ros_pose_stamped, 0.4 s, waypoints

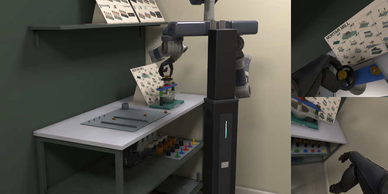R 355 -399 151, 0 0 -100, 100 0 0, 84, tips 15 -3 124, 23 96 125, 7 96 125, -10 40 66, -22 39 60. L 605 3 225, 1 0 -100, -60 -80 0, 37, tips 15 -21 124, 24 -72 125, 7 -73 125, -10 -40 66, -21 -39 60. Base. Camera -1967 1197 644, 91 -36 -20, -37 -93 -1
right_pose: {position: {x: 0.3545, y: -0.3989, z: 0.1512}, orientation: {x: 0.708, y: 0.706, z: 0.000, w: 0.000}}
right_gripper: {position: 0.0839}
right_thumb: {thumb_x: 0.0153, thumb_y: -0.0025, thumb_z: 0.1242}
right_index: {index_x: 0.0234, index_y: 0.0965, index_z: 0.1253}
right_middle: {middle_x: 0.0066, middle_y: 0.0963, middle_z: 0.1252}
right_ring: {ring_x: -0.0100, ring_y: 0.0404, ring_z: 0.0656}
right_little: {little_x: -0.0216, little_y: 0.0387, little_z: 0.0597}
left_pose: {position: {x: 0.6052, y: 0.0026, z: 0.2247}, orientation: {x: 0.948, y: -0.318, z: 0.004, w: 0.000}}
left_gripper: {position: 0.0372}
left_thumb: {thumb_x: 0.0147, thumb_y: -0.0205, thumb_z: 0.1243}
left_index: {index_x: 0.0240, index_y: -0.0722, index_z: 0.1254}
left_middle: {middle_x: 0.0065, middle_y: -0.0732, middle_z: 0.1254}
left_ring: {ring_x: -0.0097, ring_y: -0.0401, ring_z: 0.0660}
left_little: {little_x: -0.0215, little_y: -0.0392, little_z: 0.0598}
base: {forward: 0.0000, left: 0.0000, turn_left: 0.000}

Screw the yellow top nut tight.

right_pose: {position: {x: 0.3544, y: -0.3986, z: 0.1514}, orientation: {x: 0.708, y: 0.706, z: 0.000, w: 0.000}}
right_gripper: {position: 0.0841}
right_thumb: {thumb_x: 0.0151, thumb_y: -0.0031, thumb_z: 0.1243}
right_index: {index_x: 0.0234, index_y: 0.0971, index_z: 0.1253}
right_middle: {middle_x: 0.0065, middle_y: 0.0961, middle_z: 0.1253}
right_ring: {ring_x: -0.0101, ring_y: 0.0404, ring_z: 0.0656}
right_little: {little_x: -0.0213, little_y: 0.0386, little_z: 0.0598}
left_pose: {position: {x: 0.6022, y: 0.0022, z: 0.2240}, orientation: {x: 0.969, y: -0.247, z: -0.002, w: -0.001}}
left_gripper: {position: 0.0370}
left_thumb: {thumb_x: 0.0148, thumb_y: -0.0208, thumb_z: 0.1243}
left_index: {index_x: 0.0240, index_y: -0.0724, index_z: 0.1254}
left_middle: {middle_x: 0.0065, middle_y: -0.0733, middle_z: 0.1254}
left_ring: {ring_x: -0.0097, ring_y: -0.0404, ring_z: 0.0657}
left_little: {little_x: -0.0213, little_y: -0.0392, little_z: 0.0598}
base: {forward: 0.0001, left: 0.0002, turn_left: 0.000}
